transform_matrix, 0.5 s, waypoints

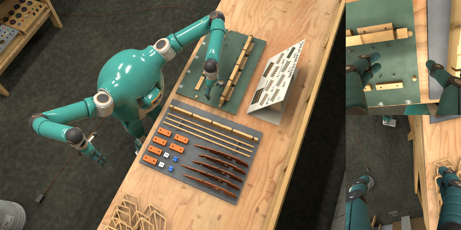R 225 -455 236, 4 3 -100, 98 18 5, 126, tips 0 -75 146, 12 74 147, -12 74 147. L 382 266 115, 11 5 -99, 13 -99 -3, 87, tips 0 53 146, 12 -51 146, -12 -51 146. Base. Camera 930 -514 1681, -35 29 -89, 72 69 -6
right matrix: -0.180 0.983 0.042 0.225 0.984 0.179 0.025 -0.455 0.017 0.046 -0.999 0.236; gripper: 0.126; thumb: 0.000 -0.075 0.146; index: 0.012 0.074 0.147; middle: -0.012 0.074 0.147
left matrix: 0.985 0.131 0.111 0.382 0.126 -0.991 0.049 0.266 0.117 -0.035 -0.993 0.115; gripper: 0.087; thumb: 0.000 0.053 0.146; index: 0.012 -0.051 0.146; middle: -0.012 -0.051 0.146
base: 0.000 0.000 0.000

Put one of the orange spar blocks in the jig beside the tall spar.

right matrix: -0.180 0.983 0.042 0.225 0.984 0.179 0.026 -0.455 0.018 0.047 -0.999 0.236
left matrix: 0.736 0.668 0.111 0.395 0.656 -0.744 0.123 0.157 0.165 -0.018 -0.986 0.115; thumb: 0.000 0.053 0.145
